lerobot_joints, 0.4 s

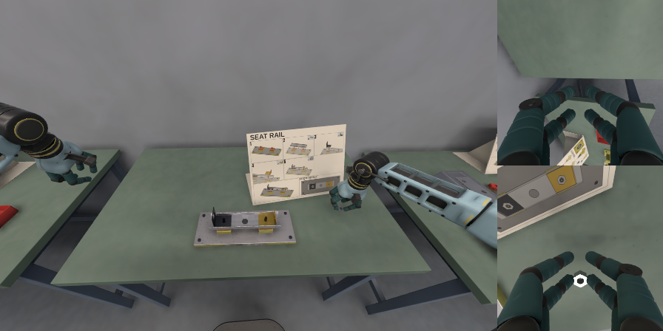R joints 61 69 -73 96 -105 77 -48, 482 -383 924, 8 -2 -100, -26 -97 0, 14, tips 18 -16 131, 19 15 131, -19 16 132, -19 -16 132. L joints 54 73 -36 98 64 -95 6, 517 474 1111, 33 22 -92, -94 20 -29, 12, tips 19 14 131, 19 -14 131, -19 -14 131, -19 14 131. Torso joints 765. Base. Camera 137 -5 1471, 73 -4 -68, -6 -100 0
{"right_j1.pos": 60.5, "right_j2.pos": 69.5, "right_j3.pos": -73.0, "right_j4.pos": 96.0, "right_j5.pos": -104.6, "right_j6.pos": 76.6, "right_j7.pos": -48.3, "right_grip.pos": 13, "right_thumb_x.pos": 18.4, "right_thumb_y.pos": -15.6, "right_thumb_z.pos": 131.3, "right_index_x.pos": 18.6, "right_index_y.pos": 14.8, "right_index_z.pos": 130.8, "right_middle_x.pos": -18.6, "right_middle_y.pos": 16.4, "right_middle_z.pos": 131.6, "right_ring_x.pos": -18.6, "right_ring_y.pos": -16.0, "right_ring_z.pos": 131.6, "left_j1.pos": 53.5, "left_j2.pos": 72.7, "left_j3.pos": -35.7, "left_j4.pos": 98.1, "left_j5.pos": 63.6, "left_j6.pos": -95.3, "left_j7.pos": 5.5, "left_grip.pos": 11, "left_thumb_x.pos": 18.8, "left_thumb_y.pos": 14.1, "left_thumb_z.pos": 131.2, "left_index_x.pos": 18.6, "left_index_y.pos": -14.2, "left_index_z.pos": 131.2, "left_middle_x.pos": -18.6, "left_middle_y.pos": -14.3, "left_middle_z.pos": 131.4, "left_ring_x.pos": -18.6, "left_ring_y.pos": 14.1, "left_ring_z.pos": 131.0, "t1.pos": 765.1, "forward.pos": 0.0, "left.pos": 0.0, "turn_left.pos": 0.0}

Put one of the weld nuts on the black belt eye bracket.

{"right_j1.pos": 63.2, "right_j2.pos": 68.9, "right_j3.pos": -70.6, "right_j4.pos": 109.3, "right_j5.pos": -108.7, "right_j6.pos": 81.6, "right_j7.pos": -26.1, "right_grip.pos": 13, "right_thumb_x.pos": 18.3, "right_thumb_y.pos": -15.8, "right_thumb_z.pos": 131.3, "right_index_x.pos": 18.6, "right_index_y.pos": 15.2, "right_index_z.pos": 131.0, "right_middle_x.pos": -18.6, "right_middle_y.pos": 12.6, "right_middle_z.pos": 130.6, "right_ring_x.pos": -18.6, "right_ring_y.pos": -12.1, "right_ring_z.pos": 129.6, "left_j1.pos": 53.5, "left_j2.pos": 72.7, "left_j3.pos": -35.7, "left_j4.pos": 98.0, "left_j5.pos": 63.6, "left_j6.pos": -95.3, "left_j7.pos": 5.5, "left_grip.pos": 11, "left_thumb_x.pos": 18.8, "left_thumb_y.pos": 14.2, "left_thumb_z.pos": 131.6, "left_index_x.pos": 18.6, "left_index_y.pos": -14.2, "left_index_z.pos": 131.4, "left_middle_x.pos": -18.6, "left_middle_y.pos": -14.6, "left_middle_z.pos": 131.5, "left_ring_x.pos": -18.6, "left_ring_y.pos": 14.4, "left_ring_z.pos": 131.2, "t1.pos": 765.1, "forward.pos": 0.1, "left.pos": -0.2, "turn_left.pos": 0.0}
